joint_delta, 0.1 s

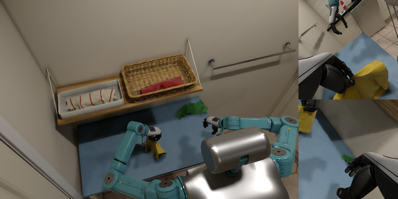R joints 61 53 -73 132 36 -74 59, 418 -154 183, 0 0 -100, 95 33 0, 44, tips 15 17 124, 21 76 125, 4 77 125. L joints 48 46 -45 102 84 -73 -40, 454 182 169, 0 0 -100, -20 98 0, 0, tips 16 -42 122, 22 -57 124, 3 -56 124. Torso joints 352. Base. Camera -164 346 1386, 60 -14 -79, -27 -96 -3

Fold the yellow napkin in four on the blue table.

R500500500500500500500501t500500500i500500500m500500500 L514504506515505486524500t503470483i498522490m501509495 B500500500
